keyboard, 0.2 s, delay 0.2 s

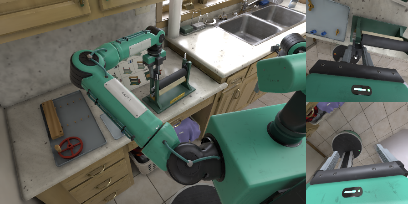R 516 577 625, 0 100 0, 98 0 20, 110. L 5 617 779, 1 100 -1, 77 0 64, 29. Base. Camera 856, 0 73 68, 100 0 0

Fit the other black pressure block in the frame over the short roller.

L> f10 x4
